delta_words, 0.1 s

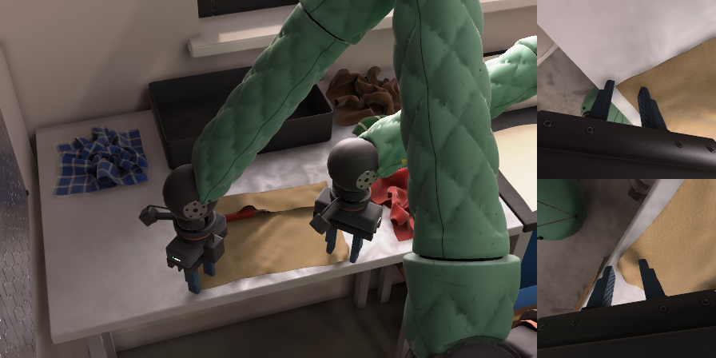R 136 923 858, -2 100 1, -88 -2 47, 36. L -118 923 793, 1 100 2, 51 -3 86, 36. Camera 943, 0 66 75, 100 0 0

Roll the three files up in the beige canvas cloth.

R down 5 cw 1 L right 1 down 5 tipaway 0
